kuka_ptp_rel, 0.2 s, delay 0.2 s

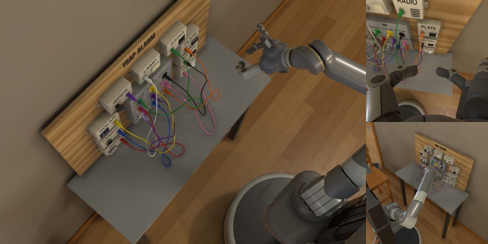R joints 100 53 128 108 -74 71 87, 575 -101 351, 72 16 -67, 22 -98 0, 41, tips 0 -33 158, 30 125 157, 0 31 160, -30 125 157. Torso joints 502. Base. Camera 234 574 1490, 26 -28 -92, -70 -71 3

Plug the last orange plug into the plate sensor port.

PTP_REL {A1 -0.20, A2 -0.08, A3 -0.15, A4 -0.40, A5 0.11, A6 0.37, A7 -0.47}
GRIP(40.6)
